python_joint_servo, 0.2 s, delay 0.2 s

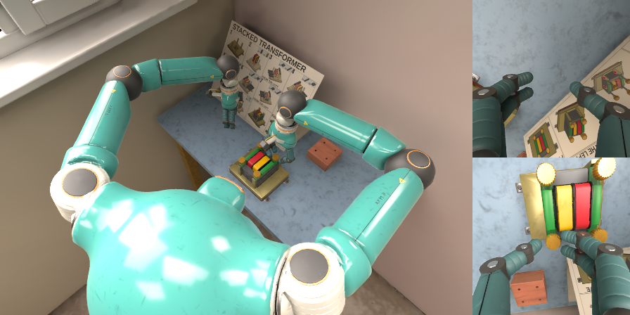R joints 83 47 -69 106 -90 86 -166, 412 -72 120, -4 9 -99, 48 87 6, 24, tips 0 -21 145, 12 21 146, -12 20 146. L joints 90 42 -84 74 -86 78 61, 541 135 76, -1 0 -100, 98 18 -1, 49, tips 0 34 146, 12 -32 147, -12 -32 147. Torso joints 484. Base. Camera -96 -184 916, 48 24 -84, 37 -93 -6
right.servo_j([1.454, 0.820, -1.197, 1.853, -1.576, 1.497, -2.890])
right.gripper.move(0.024)
right.move_thumb(0.000, -0.021, 0.145)
right.move_index(0.012, 0.021, 0.146)
right.move_middle(-0.012, 0.020, 0.146)
left.servo_j([1.572, 0.735, -1.467, 1.299, -1.502, 1.362, 1.056])
left.gripper.move(0.049)
left.move_thumb(0.000, 0.034, 0.146)
left.move_index(0.012, -0.032, 0.147)
left.move_middle(-0.012, -0.032, 0.147)
torso.move(0.484)
base.move(0.000, 0.000, 0.000)

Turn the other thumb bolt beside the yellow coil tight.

right.servo_j([1.437, 0.820, -1.199, 1.851, -1.586, 1.479, -2.875])
right.gripper.move(0.015)
right.move_thumb(0.000, -0.016, 0.146)
right.move_index(0.012, 0.016, 0.146)
right.move_middle(-0.012, 0.016, 0.146)
left.move_index(0.012, -0.032, 0.146)
left.move_middle(-0.012, -0.033, 0.147)
